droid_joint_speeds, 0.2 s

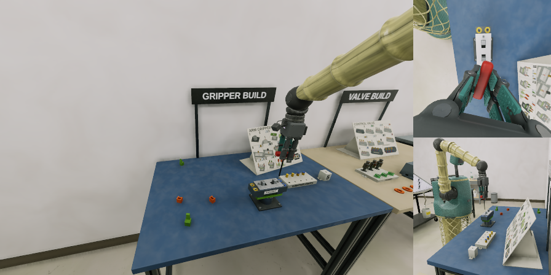R joints 168 14 -4 107 -15 -60 99, 646 -354 267, 0 0 -100, 99 -14 0, 19. Torso joints 525. Base. Camera 142 -2 560, 92 -3 -39, -3 -100 0

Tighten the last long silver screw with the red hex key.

[0.02, 0.43, 0.43, 0.01, -0.55, -0.18, -1.43, 1.00, 0.000, 0.000, 0.000, 0.00]
